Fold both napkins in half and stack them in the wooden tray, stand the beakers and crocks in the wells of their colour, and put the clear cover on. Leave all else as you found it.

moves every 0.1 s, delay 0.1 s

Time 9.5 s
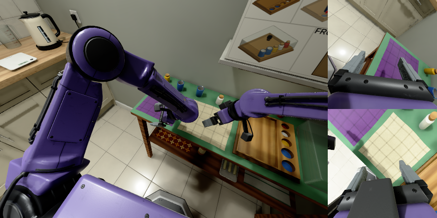C550 R552614328481591538590501543094e579511244 L485627345437566541522464591094e464530308 E519550

hold
hold
hold
R492503510501496501460 L497499511498503499460
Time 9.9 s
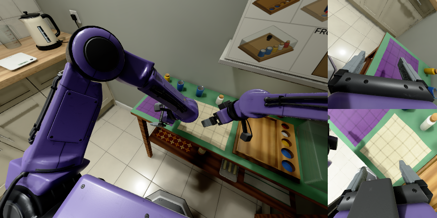C550 R552614328480590538590502543094e579511244 L485627345437566541522464591094e464530308 E519550

R483507521501491501460 L494498524495505498460
R471513534502484501460 L490498540491508498460
R462518545503480502482 L487499552488510497480e461515522
R458523550503478502500 L487499560486512498500e460521523
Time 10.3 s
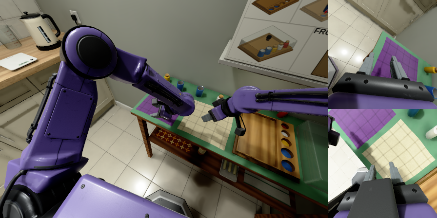C550 R546616335475590537585502553036e581515250 L483627353440569540526469591037e459531310 E519550

R457525552504478503500 L488500562485512498500e465527523
R457525553505479503500 L490500562484513498500
R457522554505479504500 L492501561484512498500
R457517553505480503500 L494503558485512498500
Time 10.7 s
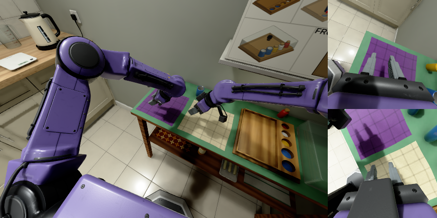C550 R533624351464588533570501572036e582529266 L480627372447577535538485591036e448539317 E519550

R459515550504482503500 L494507553486511497500
R466520541503486502500 L495518543489510497500
R474528531502489502500 L496528531492507497500e503534511
R483532519 L498533519495505499500e506532509
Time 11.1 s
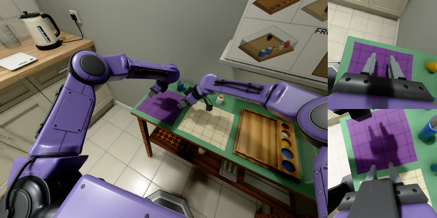C550 R520630366456585528555501584036e576548279 L478630389453584528548497588036e446549322 E519550

R491531510 L500531510e505524505
R496521504 L502521504e504514502
R499511501501499500500 Le502507501
hold
